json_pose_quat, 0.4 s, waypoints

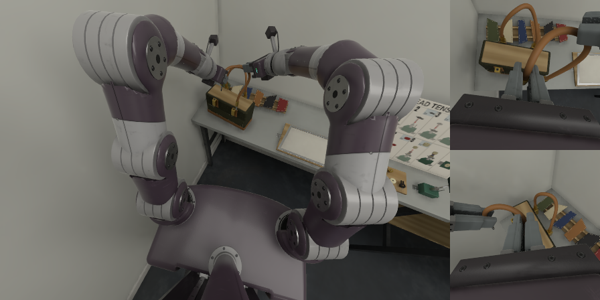R 591 58 381, 53 64 -55, 77 -64 0, 8. L 556 149 340, 62 -24 -74, -36 -93 0, 14. Base. Camera 5 15 799, 45 10 -88, 22 -98 0
{"right": {"position": [0.591, 0.058, 0.381], "rotation": [0.200, -0.798, -0.375, -0.427], "gripper": 0.008}, "left": {"position": [0.556, 0.149, 0.340], "rotation": [0.067, 0.917, -0.172, 0.353], "gripper": 0.014}, "base": [0.000, 0.000, 0.000]}

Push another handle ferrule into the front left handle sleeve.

{"right": {"gripper": 0.000}, "left": {"position": [0.556, 0.148, 0.339], "gripper": 0.000}}
